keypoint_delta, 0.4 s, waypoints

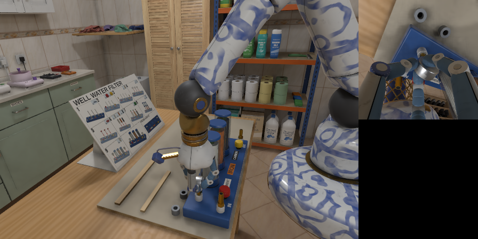R 32 400 466, 4 99 12, 33 -13 93, 11, tips 0 -9 144, 15 8 146, -13 8 146. Base. Camera 1308, -2 41 91, 100 4 0

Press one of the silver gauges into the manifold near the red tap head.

R501516500503499511496501490t500508496i467490478m530493481 B500500500
